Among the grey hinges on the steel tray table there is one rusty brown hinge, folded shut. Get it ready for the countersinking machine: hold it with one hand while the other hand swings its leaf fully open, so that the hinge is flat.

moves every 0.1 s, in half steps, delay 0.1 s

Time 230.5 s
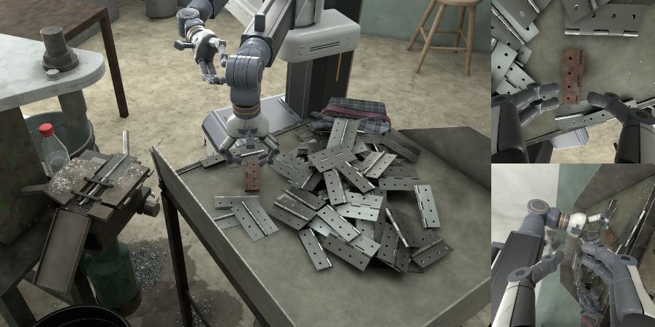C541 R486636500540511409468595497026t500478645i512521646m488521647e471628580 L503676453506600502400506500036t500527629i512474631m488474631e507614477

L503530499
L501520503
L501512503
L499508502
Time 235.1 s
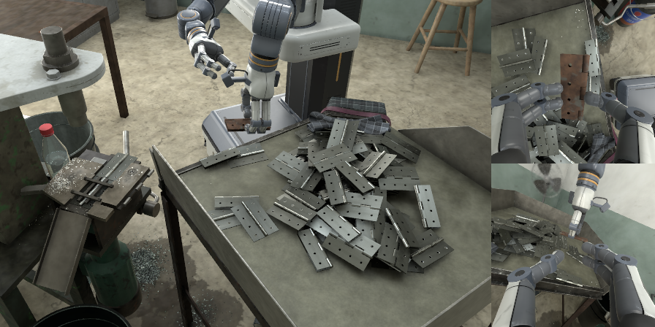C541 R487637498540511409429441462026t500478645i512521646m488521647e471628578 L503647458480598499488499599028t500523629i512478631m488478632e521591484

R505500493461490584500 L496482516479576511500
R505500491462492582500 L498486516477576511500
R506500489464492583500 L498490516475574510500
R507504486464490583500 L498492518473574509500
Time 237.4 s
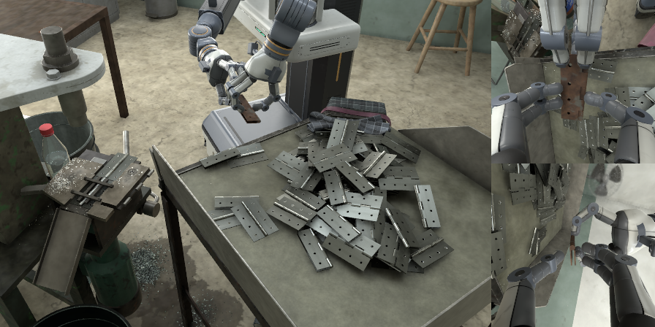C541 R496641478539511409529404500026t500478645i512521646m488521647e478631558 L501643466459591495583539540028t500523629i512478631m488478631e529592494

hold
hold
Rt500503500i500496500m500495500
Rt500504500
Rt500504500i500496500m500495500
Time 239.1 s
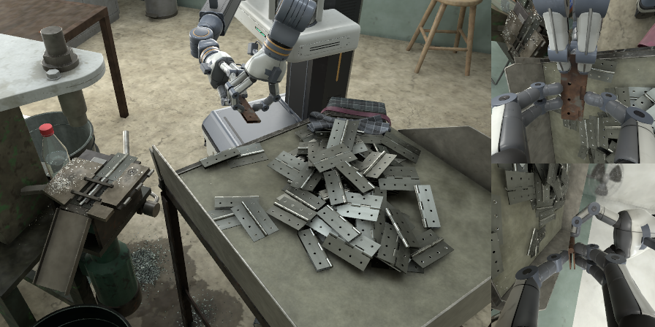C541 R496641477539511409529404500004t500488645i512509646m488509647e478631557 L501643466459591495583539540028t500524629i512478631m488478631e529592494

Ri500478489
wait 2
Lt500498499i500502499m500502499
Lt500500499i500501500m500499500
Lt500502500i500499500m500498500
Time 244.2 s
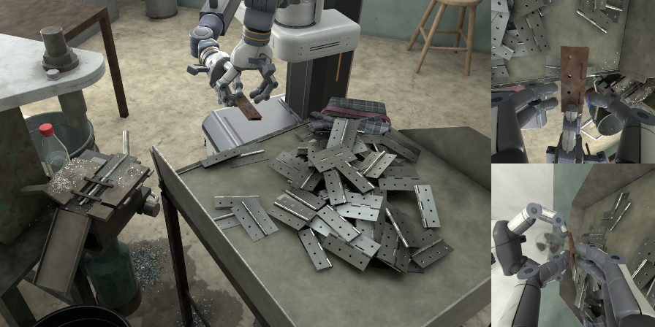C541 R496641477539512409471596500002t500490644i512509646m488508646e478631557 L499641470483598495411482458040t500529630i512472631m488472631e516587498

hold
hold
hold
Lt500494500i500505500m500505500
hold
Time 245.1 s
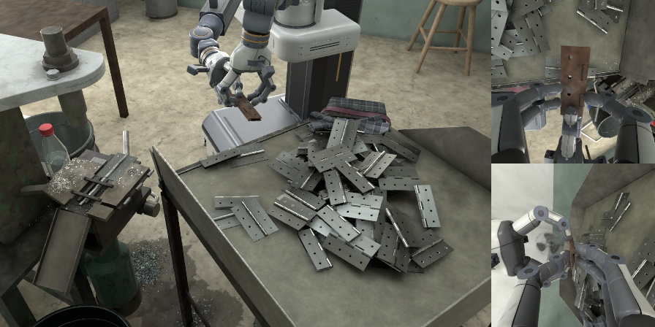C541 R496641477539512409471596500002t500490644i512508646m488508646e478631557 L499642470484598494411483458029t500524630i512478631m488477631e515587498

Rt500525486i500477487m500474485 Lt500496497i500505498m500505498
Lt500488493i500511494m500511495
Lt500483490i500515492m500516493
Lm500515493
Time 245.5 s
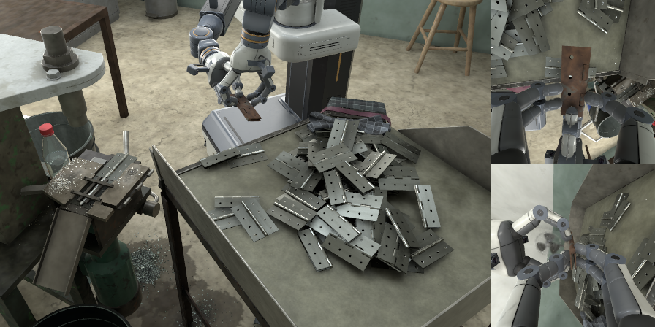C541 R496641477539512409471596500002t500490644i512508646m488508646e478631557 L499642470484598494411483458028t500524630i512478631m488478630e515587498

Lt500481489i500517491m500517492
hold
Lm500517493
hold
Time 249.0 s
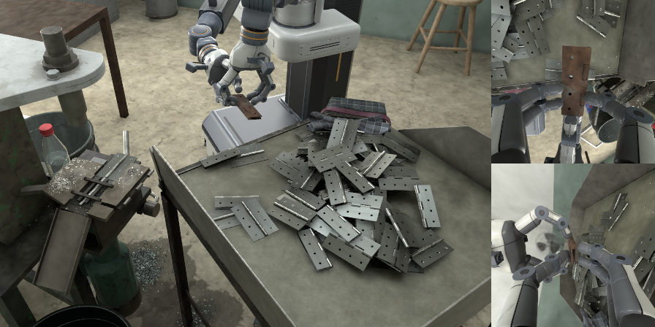C541 R494640481539511409471596499015t500483645i512516647m488516646e477631562 L499642470485598489411482458028t500524631i512479631m488479630e515587501

R496508535490498492500
R501512526488498491500
R503510514492498493500
hold
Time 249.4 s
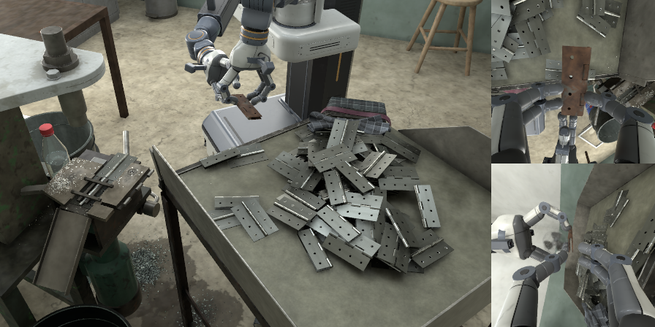C541 R494643487541502409477597492015t500483645i512516647m488516646e476637567 L499642470485598489411482458028t500524631i512479631m488479631e515587500

R501498503498500499500
hold
hold
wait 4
R498504493501498498500
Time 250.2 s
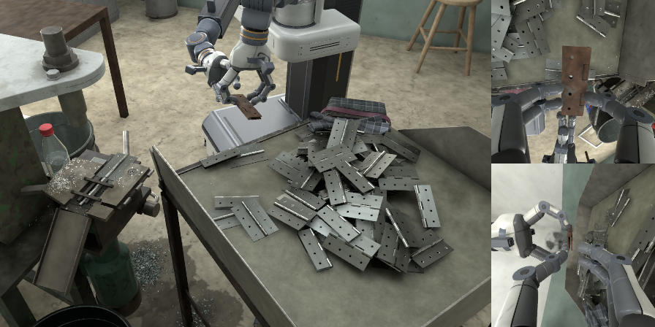C541 R494643487541501409477597491015t500483645i512516647m488516646e476638567 L499642470485598489411482458028t500524631i512479631m488479631e515587501

R498512487
R502512484501500498500
R505504485
R507498488
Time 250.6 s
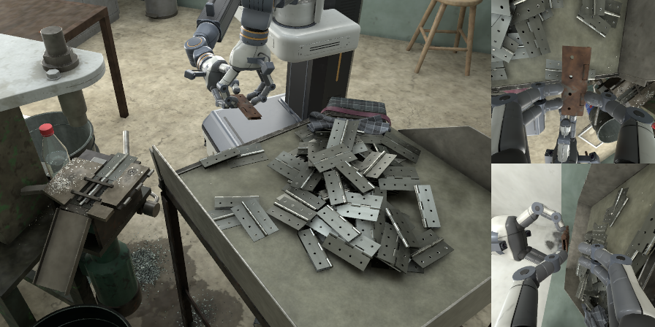C541 R494645484541501409478597492015t500483645i512516647m488516646e476640563 L499642470485598489411482458028t500524631i512479631m488479631e515587501

R507498488
hold
hold
hold
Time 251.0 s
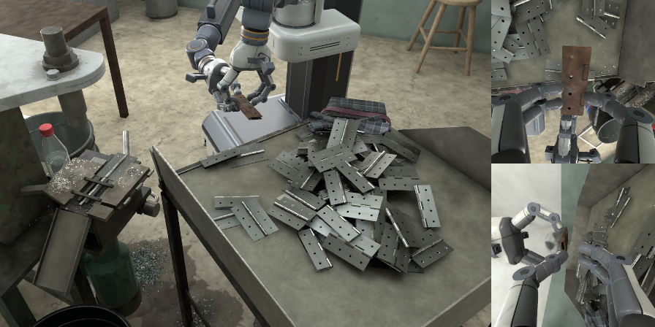C541 R495645482541501409478597491015t500484645i512516647m488516646e476640562 L499642470485598489411482458028t500524631i512479631m488479631e515587500

R503498499499500504500t500499501
R500498500497500509500t500498501
R498500499495500515500
R497502497491500518500
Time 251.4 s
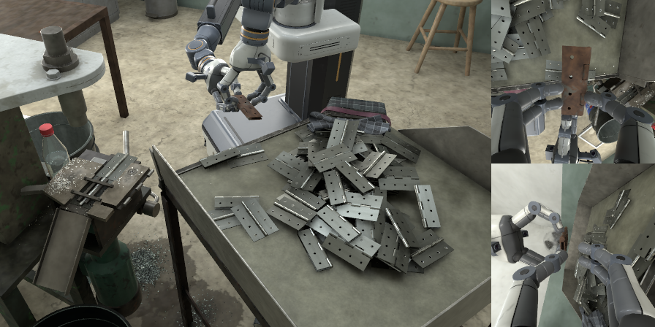C541 R495646482541502409473596489016t500483646i512516647m488516646e476640562 L499642470485598489411482458028t500524631i512479631m488479631e515587500

R494502498489498524500
R494504498487498529500t500499500
R492502497483500536500
R491502495480500542500
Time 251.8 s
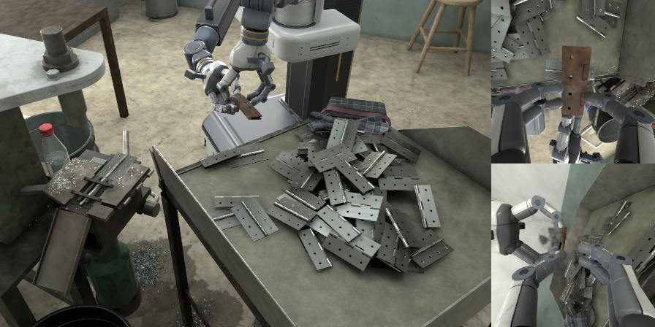C541 R493647481542501409454587480017t500482646i512516647m488516646e475641561 L499642470485598489411482458028t500524631i512479631m488479631e515587500

R489502494480500544500t500501500 Lt500480486i500516493
R487500495479500546500
R487500495479500546500
R487498495479500546500t500501500
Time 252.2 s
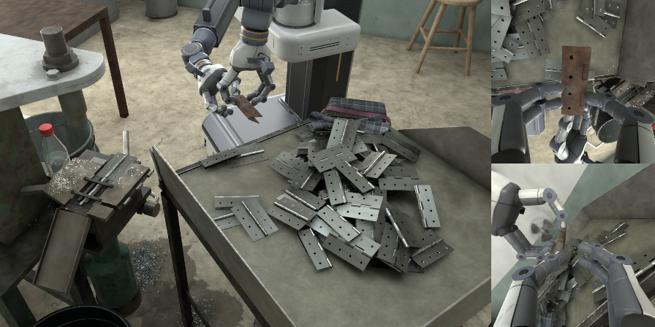C541 R491647480542502409430564469017t500482646i512516647m488516646e473642559 L499642470485598489411482458028t500524630i512479632m488479631e515587500

R489496496477500545500
R489494494477498545500
R489494494480498544500
R489492496480500544500t500502500
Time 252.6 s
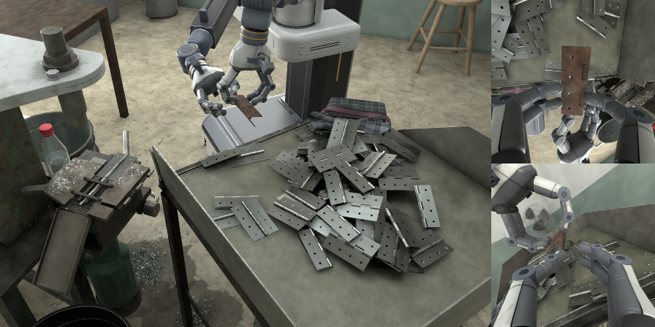C541 R488647479542502409414533461017t500482646i512516647m488516646e470642558 L499642470485598489411482458028t500523630i512479632m488478632e515587500

R492492497483500536500
R494494498489500526500
R496496499493500512500
hold
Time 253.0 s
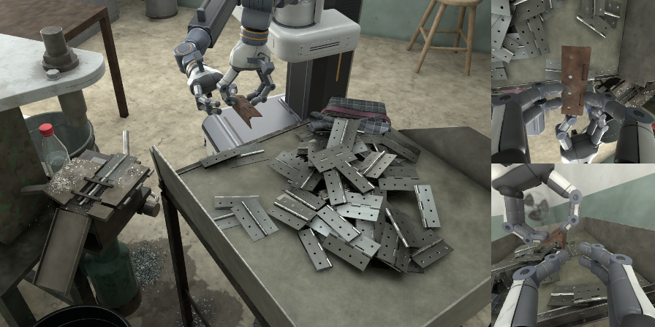C541 R487646478542502409410512459016t500483646i512516647m488516646e469641557 L499642470485598489411482458028t500523630i512479632m488478632e515587501

hold
Rt500501499
R501496503t500499499i500502500m500502500
R501494509t500498499
R502494513i500502500m500502500
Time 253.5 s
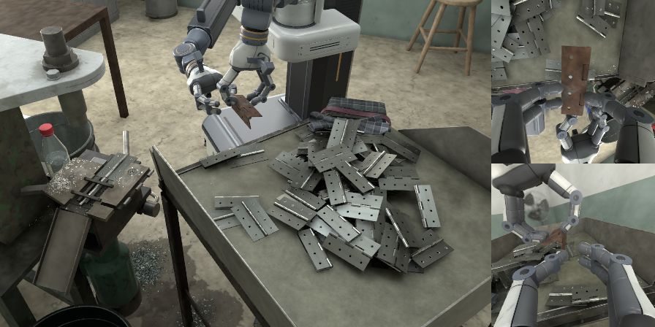C541 R487646478542501409410512459017t500483645i512516647m488516646e469641558 L499642470485598489411482458028t500523630i512479632m488478632e515587501

R510492514t500498500
R518490509t500499501
R523488496
R519490483
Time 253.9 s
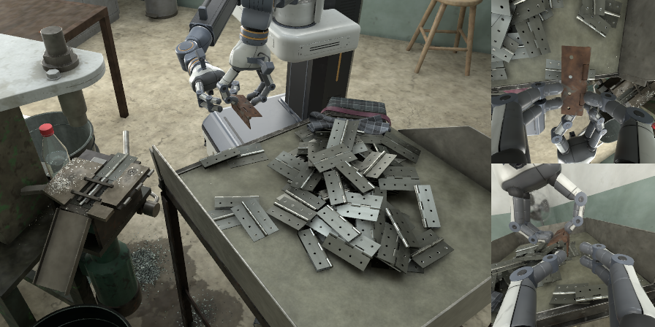C541 R489645480542501409410512459020t500481645i512518647m488518646e472640559 L499642470485598489411482458028t500523630i512479632m488478632e515587501

R515492478
R509494480
R506496489
hold
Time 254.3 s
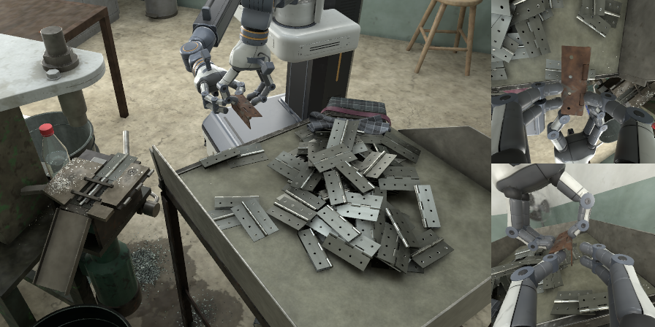C541 R492644475542501409410512459020t500481646i512518647m488518646e473639555 L499642470485598489411482458028t500523630i512479632m488478632e515587501

hold
hold
Rt500506500i500494500m500495500
hold
Rt500506500
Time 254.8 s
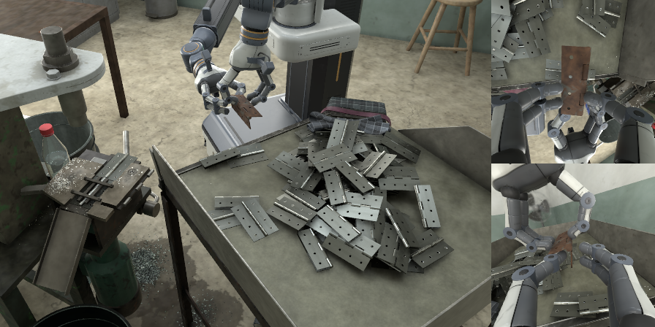C541 R492644475542501409410512459013t500485646i512514647m488515647e474639555 L499642470485598489411482458028t500523630i512479632m488478632e515587501

Rt500506500i500494500m500495500
Rt500506500i500494500m500495500
Rt500506500i500494500m500495500
Rt500500499i500494499m500495500
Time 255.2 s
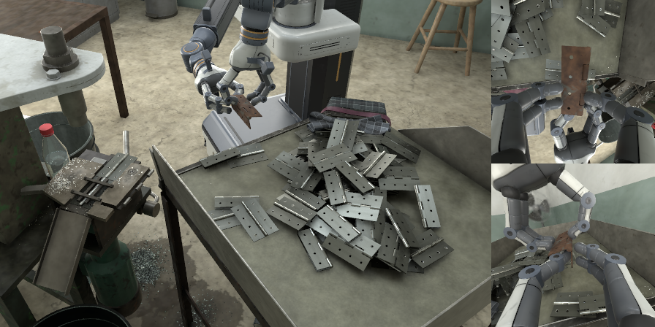C541 R492644475542501409410512459002t500490646i512508647m488510647e474639555 L499642470485598489411482458028t500523630i512479632m488478632e515587500

Rt500499499m500495500
Rt500508497i500495498m500497499
Rt500520491i500488494m500489494
Rt500530483i500481489m500482489
Rt500531480i500477487m500479487
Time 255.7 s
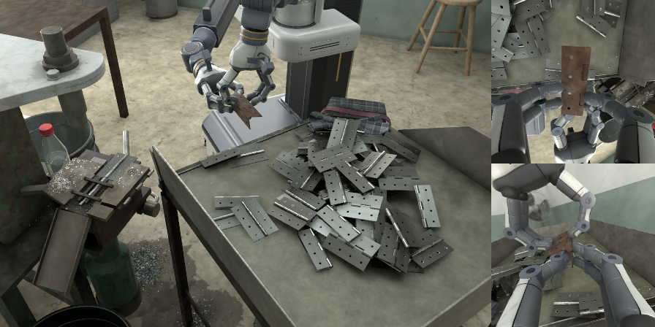C541 R492644475542501409410512459000t500492645i512506647m488506646e474639555 L499642470485598489411482458028t500523630i512479632m488478632e515587501

Rm500479488
Rt500529481 Lt500490494i500509496m500509496
Lt500499500i500501500m500501500
Lt500502500i500498500m500498500
Lt500503500i500497500m500497500
Lt500504500i500495500m500495500
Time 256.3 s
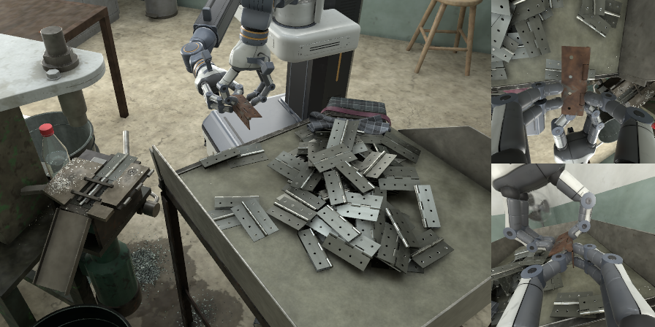C541 R492644475542502409410512459000t500493645i512505646m488506646e473639555 L499642470485598489411482458029t500524630i512478632m488478632e515587501

Lt500508500i500491500m500491500
Li500492499m500492499
Lm500495499
Lt500502499
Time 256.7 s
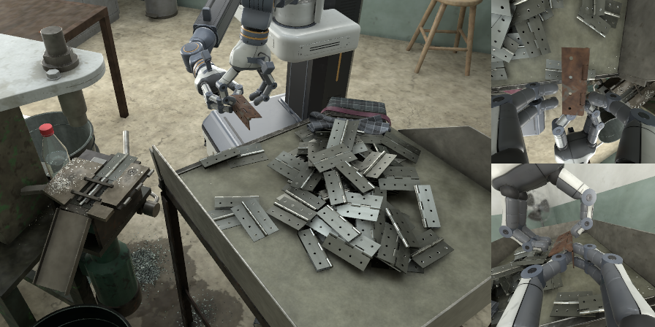C541 R492644475542502409410512459000t500493645i512505646m488506646e473639555 L499641470485598489411482458045t500532630i512470632m488470631e515587501

Lt500500499i500500499
hold
L499500502
hold
L501500503
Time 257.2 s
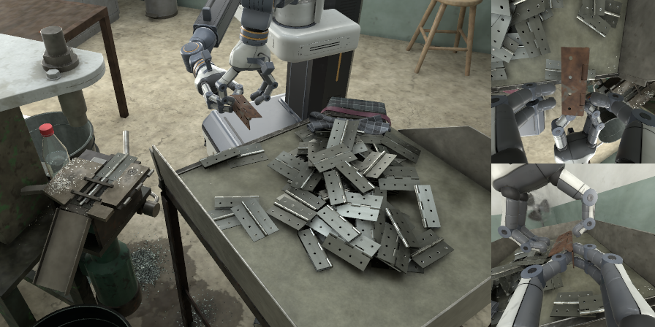C541 R492644475542502409410512459000t500493645i512505646m488506646e474639555 L499642470485598489411482458046t500532629i512469631m488469631e515587501

L502502501503500499500
L504506495505500498500
L500512489506502496500
L495518485506502496500
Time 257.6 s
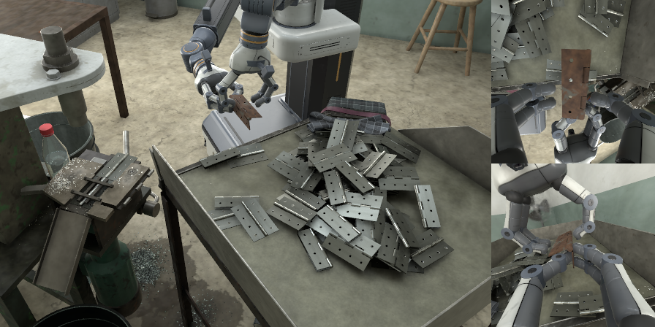C541 R492644475542502409410512459000t500493645i512505646m488506646e474639555 L499644469487599492411485458046t500532629i512469631m488469631e514589498

R501498503501500498500 L487518483508502496500
R501498503503500492500 L482508481507502498500
R503496503507500486500 L482496485
R503496503511500476500 L486484491
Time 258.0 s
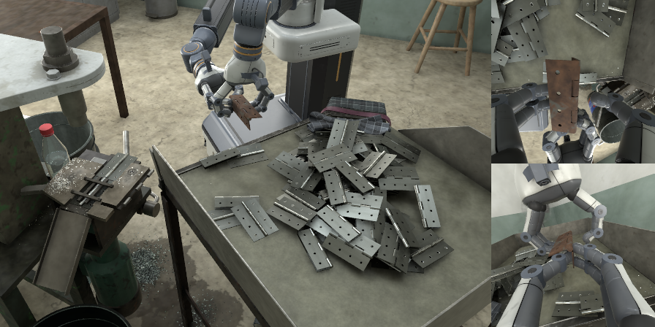C541 R493645475542502409410518459000t500493645i512505646m488506646e474639555 L496647465489599497410489458046t500532629i512469631m488469631e510590491

R505496504514502469500 L491474497
R507496505518502462500 L494468500
R509496505520500458500 L494466500
R509494505520500456500 L492468497501500498500
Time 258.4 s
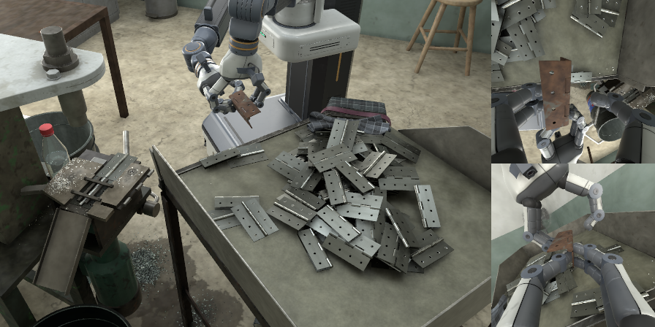C541 R494644476541502409419545464000t500493645i512506646m488506646e475639556 L495641464489599497410488458046t500532629i512469631m488468631e509586490

R509496505520500456500 L487474495
R507494505520500458500 L483478494m500501499
R507494505520500458500t500528482i500476486 L479484492
R507492505520502458500 L478490490m500502499
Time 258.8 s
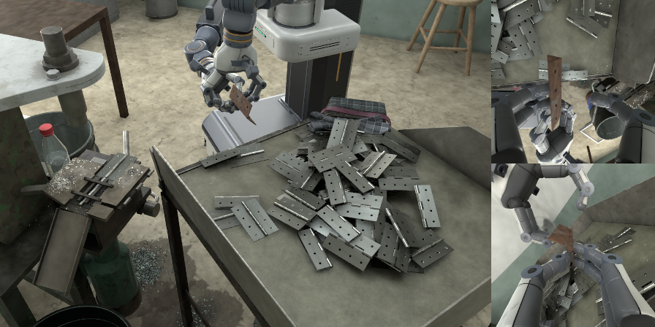C541 R495644477542501409438573472000t500493645i512506646m488506646e476639556 L491638463489599497410489458047t500532629i512468631m488468631e506583488

R507492505520502458500 L480496491
R505492504519500460500 L481500493
R505492504517500464500 L482504496
R505490504516500468500 L485508495m500503500
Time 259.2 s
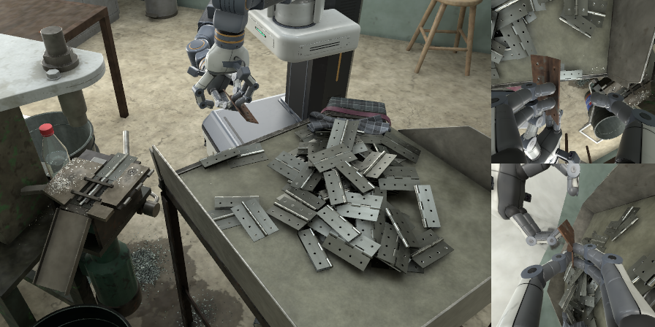C541 R496643477541502409462591484000t500493645i512506646m488506645e477638557 L487638461490599497410489458047t500532629i512469631m488468631e502583486

R505490504512500472500 L491508497
R501492503508500479500 L494506498m500503500
R501494503505500487500 L496502501
R499496502503500492500 L497502501m500501500
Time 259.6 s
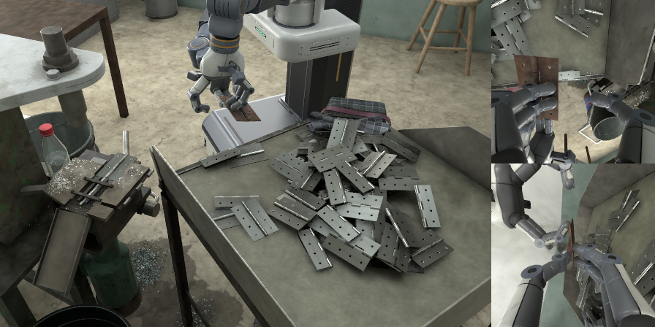C541 R497642477541502409477597491000t500493645i512506646m488506645e477637557 L485640460490599497410489458045t500532629i512469631m488470630e501584485

hold
hold
R501494503500500500500 Lm500499500
hold
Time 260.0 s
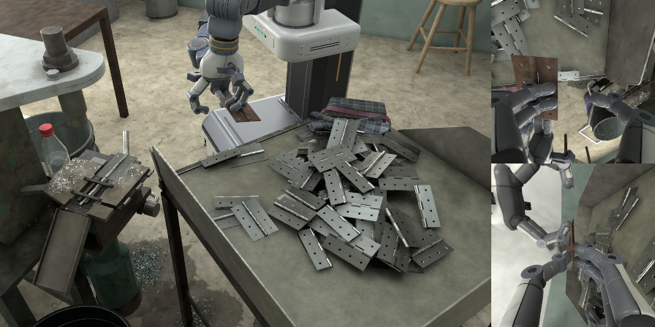C541 R496642477541502409478597492000t500493645i512506646m488506645e477637557 L485640460490599497410489458045t500532629i512469631m488471630e500585485

Lm500498500
R499496502
L505490504499502502500t500490500i500508500m500508500
L512482507500502506500t500486500i500512500m500511500
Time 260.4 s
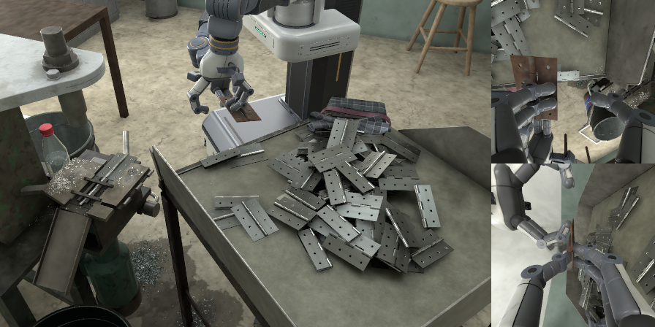C541 R496642477541502409478597492000t500493645i512505646m488506645e477637557 L486640460489599497410489459043t500530629i512470631m488471630e501584485

L524478511501502509500i500512500m500512500
L535484515503502510500t500501500i500501500m500501500
L542494520504502508500t500497497i500504497m500504498
L546502521502502505500t500501500i500503500m500503500
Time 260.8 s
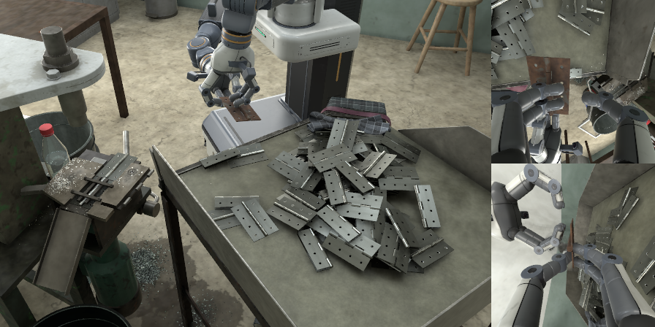C541 R496642477541502409478597492000t500493645i512505646m488506645e477637557 L492637463483599499410484460026t500522629i512479630m488479630e510583487

L536508519t500498501
L525512513501500503500t500501501i500500501m500500501
L512514509t500493497i500505498m500505498
L505514504t500498500i500501500m500500501
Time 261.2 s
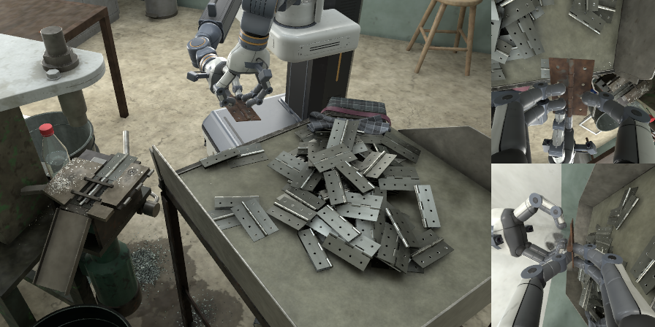C541 R496642477541502409478597492000t500493645i512505646m488506645e477637557 L497640465481598500410483460020t500519629i512482630m488483630e515586489

L499512502t500497499i500503499m500503499
L497508501t500501502i500499501m500498501
L497504501t500501501m500499501
hold
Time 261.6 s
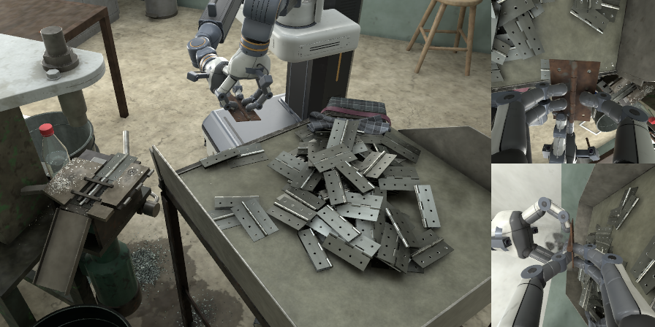C541 R496642477541502409478597492000t500493645i512506646m488506645e477637557 L497643465481598500410483460016t500517629i512484630m488484630e515588489

Lt500501501
Lt500501501
hold
Lt500495501i500505501m500505500
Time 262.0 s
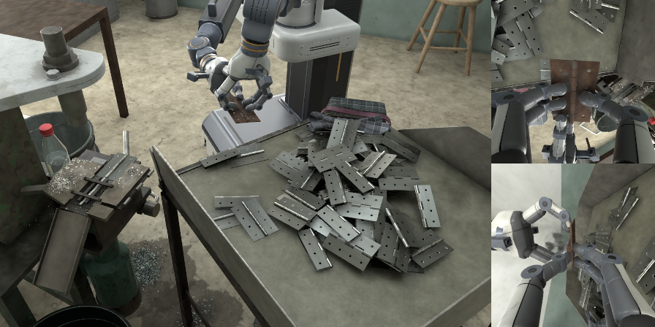C541 R496642477541502409478597492000t500493645i512506646m488506645e477637557 L497643465481598500410483460017t500518629i512483630m488483631e515588489

Lt500495500i500505500
Li500505500m500505500
Lt500496500i500505500m500505500
Li500505500m500505500
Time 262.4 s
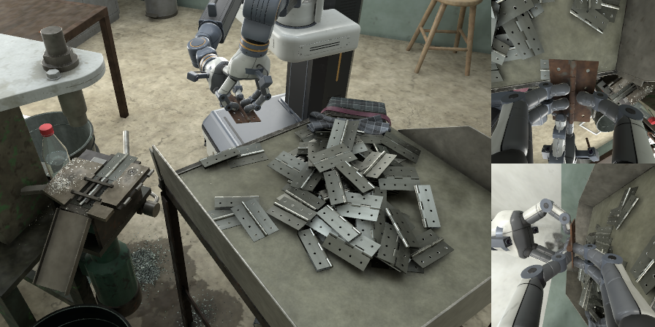C541 R497642477541502409478597492000t500493645i512506646m488505645e477637557 L497643465481598500410483460007t500513629i512489631m488489631e515588489

Lt500497500i500505500m500505500
Lt500496500i500501500m500501500
Lt500500499i500501499m500501499
Lt500498498i500503498m500503498
